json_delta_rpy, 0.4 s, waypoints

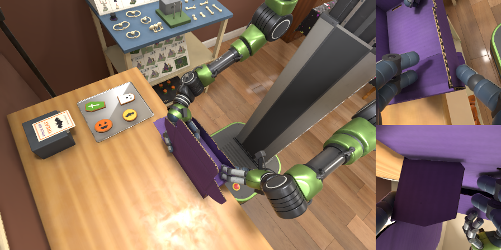R 462 -78 818, 33 80 -50, -94 21 -28, 81, tips 0 -50 146, 12 50 145, -12 45 147. L 380 86 838, 17 -67 -72, -86 25 -44, 42, tips 0 29 146, 12 -29 146, -12 -31 146. Base. Camera 680 145 1486, -36 -37 -86, -82 56 11

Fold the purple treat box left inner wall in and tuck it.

{"right": {"position": {"x": 0.5, "y": -0.4, "z": -8.9}, "rotation": {"roll": -1.6, "pitch": -2.2, "yaw": 0.3}, "grip": 0.52, "thumb": {"thumb_x": 0.0, "thumb_y": 3.4, "thumb_z": 0.3}, "index": {"index_x": 0.0, "index_y": -2.8, "index_z": 1.2}, "middle": {"middle_x": 0.0, "middle_y": 0.2, "middle_z": 0.0}}, "left": {"position": {"x": -1.4, "y": 10.8, "z": -5.1}, "rotation": {"roll": 13.1, "pitch": -3.2, "yaw": -18.2}, "grip": 0.31, "thumb": {"thumb_x": 0.0, "thumb_y": -0.6, "thumb_z": 0.0}, "index": {"index_x": 0.0, "index_y": -0.1, "index_z": -0.1}, "middle": {"middle_x": 0.0, "middle_y": 4.1, "middle_z": 0.2}}, "base": {"forward": 0.0, "left": 0.1, "turn_left": 0.0}}
